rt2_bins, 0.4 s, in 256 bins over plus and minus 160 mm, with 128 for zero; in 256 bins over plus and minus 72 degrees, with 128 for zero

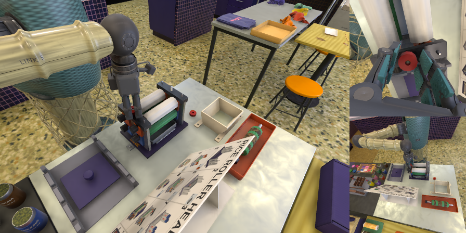R 609 -134 1034, 0 0 -100, 74 -68 0, 38. Base. Camera 914 -418 1432, -32 60 -73, 86 51 5

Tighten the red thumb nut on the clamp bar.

0 128 128 128 128 128 128 255 128 128 128
